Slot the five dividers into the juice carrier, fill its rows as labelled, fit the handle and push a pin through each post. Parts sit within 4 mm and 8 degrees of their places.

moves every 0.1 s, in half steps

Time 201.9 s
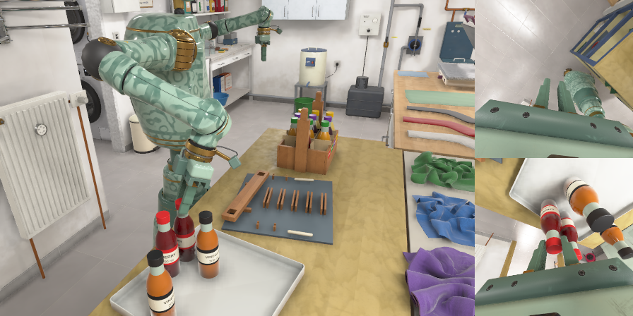C524 R468605420466593487537500407028e425525453 L534570715500600500509500400016e465531722

hold
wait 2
R498474499
R502450504
R518432519500494500500
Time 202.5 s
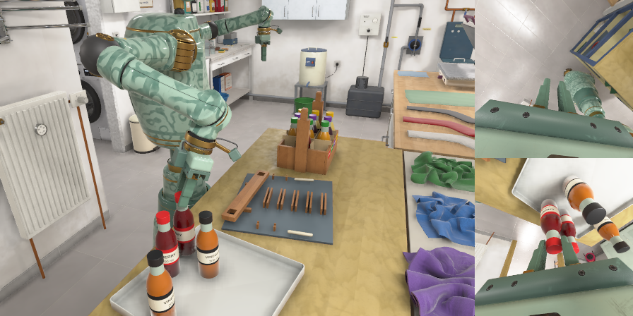C524 R468598420466593487537501407028e424523453 L534569714500600500509500400016e465531722

R541430539500488500500e504480501
R562448558498486499500
R578470571498486499500
R582480579500486500500
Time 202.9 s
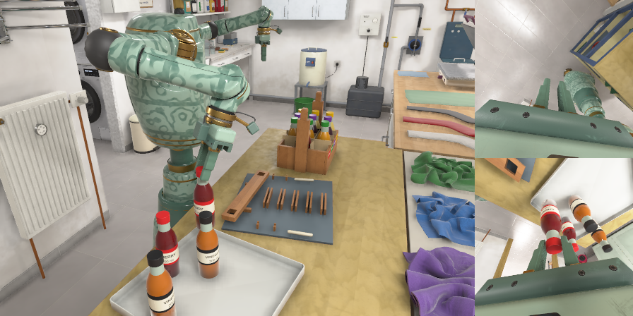C524 R482589433467593483547500412028e428520452 L534570715500600500509500400016e465531722

R584480580502484501500
R582482579500484500500e573518481
R582482579500486500500e579524483
R582480579501486498500e581526487
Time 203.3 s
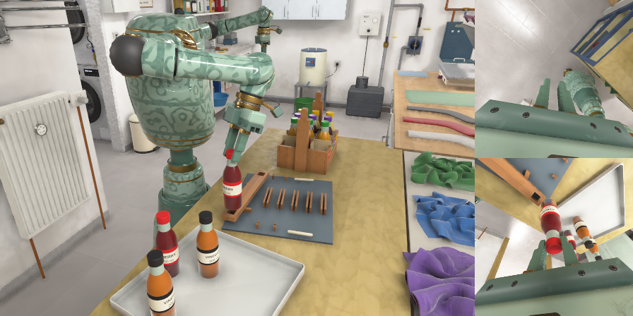C524 R498585449469593479556500417028e443523448 L534570715500600500509500400016e465531722

R582480579501486498500
R582482579501486498500
R581482580500484500500
R581482580500484500500
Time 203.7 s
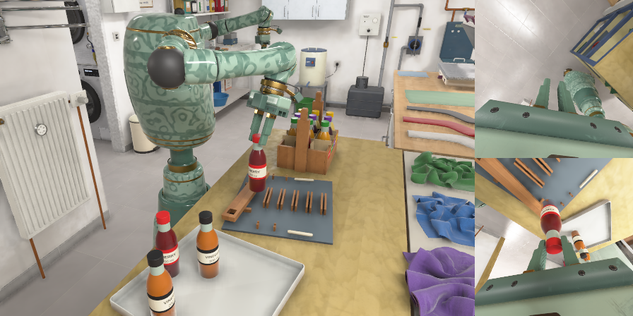C524 R515582466471593476565500424028e463530448 L534570715500600500509500400016e465531722

R581482580501486498500e607538520
R583480582503486499500e608514529
R582478579500486500500e607490538
R582478579500484500500e601480543
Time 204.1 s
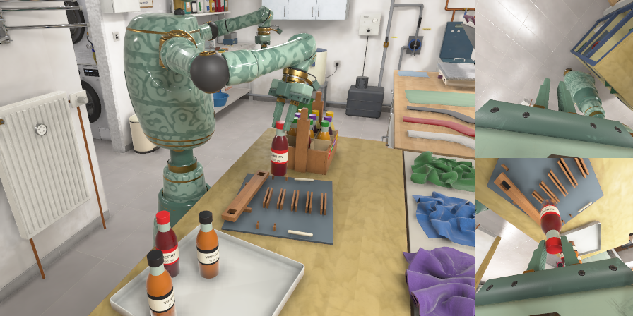C524 R532578482473593473572501431028e485534454 L534569715499600500509500400016e465532722

R580480578501484498500e594474550
R580480578500484500500e589472557
R580478578500486500500e587460568
R579482579500486500500e581460573
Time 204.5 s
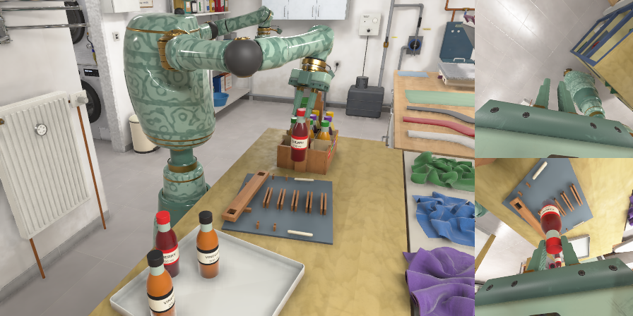C524 R549574498476593471579501439028e505527466 L534569715499600500509500400016e465531722

R581480580499484497500e572456577
R579482579499484497500e567458583
R577480583501484498500e559458595
R567484590501484498500e555472597
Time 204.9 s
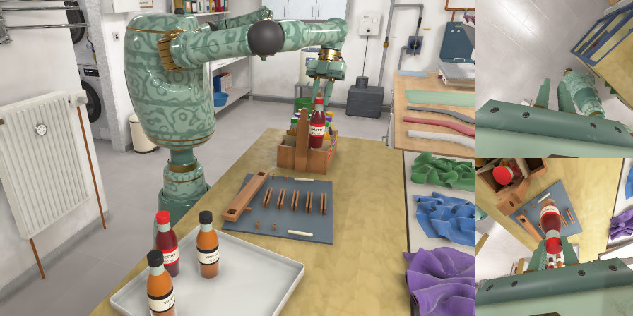C524 R566571515480593468586501448028e519518484 L535570715500600500509500400016e465531722

R553492598501484498500e550488598
R541500604500484500500
R529510601500484500500
R517524572501488498500
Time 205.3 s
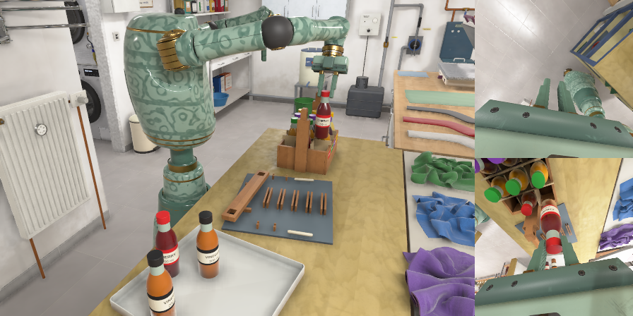C524 R574571536484593466591500458028e528517504 L535570715499600500509500400016e465531722

R507536533503492499500
R500528507
R498512499502498501500
hold
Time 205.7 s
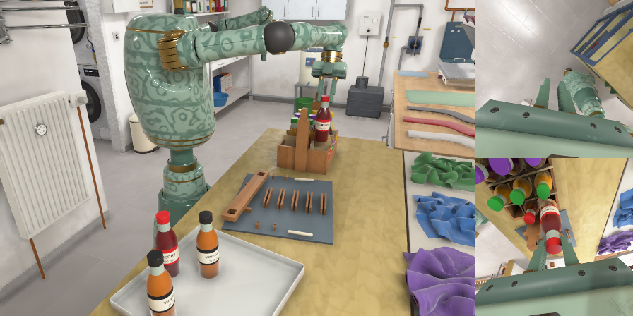C524 R574576538485593466592501460028e530520507 L535570715499600500509500400016e465531722

hold
R497498501
hold
R498506499
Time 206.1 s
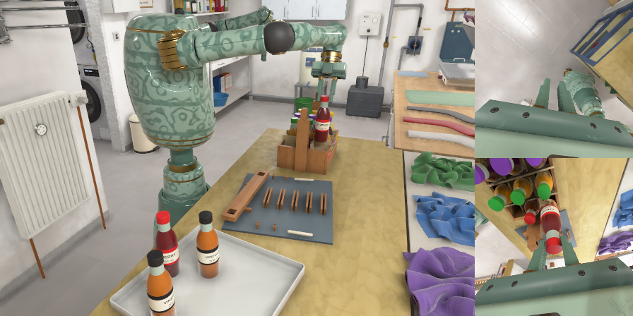C524 R574576538485593466592501461028e530520507 L534570715499600500509500400016e465531722

R498518499
R498530499
R500536500
R500548500
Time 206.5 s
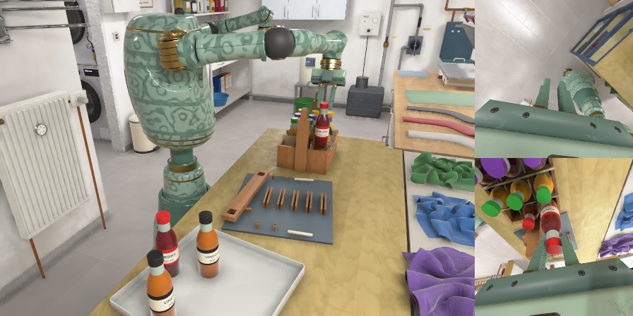C524 R574582538485593466592501460028e530524507 L534570715499600500509500400016e465531722

R497566501
R497576501
R497578501
R498562499e499548504
